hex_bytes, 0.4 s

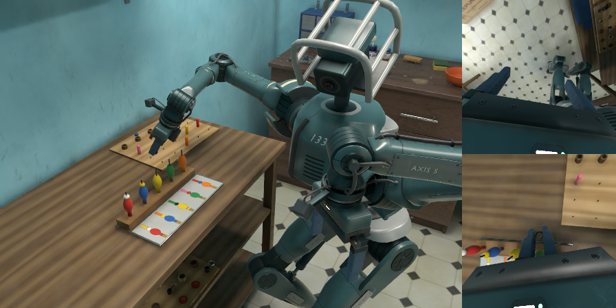R -258 686 1135, -48 86 14, 28 0 96, 16. L 175 541 536, 0 100 0, -33 0 94, 110. Base. Camera 822, -1 53 85, 100 2 0

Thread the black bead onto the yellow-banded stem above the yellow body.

6904DF6528577F3778FF0800800800800800800000800800800
